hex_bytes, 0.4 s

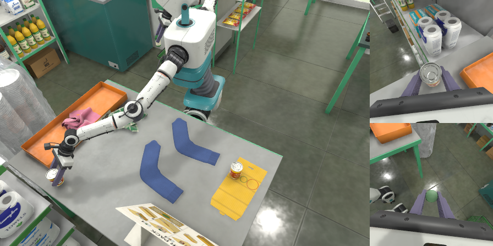R -236 1018 1648, -45 88 -14, -31 0 95, 35. L -683 1113 607, -53 75 -40, -60 0 80, 56. Base. Camera 1172, -3 76 65, 100 4 0

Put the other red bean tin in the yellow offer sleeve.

800800800800800800FFF89D85F47778B810888A4E800800800
